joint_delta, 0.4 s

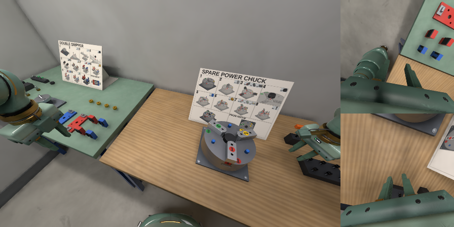R joints 114 94 -118 110 -124 95 -112, 353 -498 103, -1 1 -100, 98 18 -1, 26. L joints 107 86 -94 129 132 -115 -19, 348 376 196, -1 0 -100, 99 -17 0, 42. Torso joints 320. Base. Camera 153 1 537, 69 1 -72, 1 -100 0

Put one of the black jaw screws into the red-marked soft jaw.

R522564452391505461353500 L499500499499498501499500 B500500500
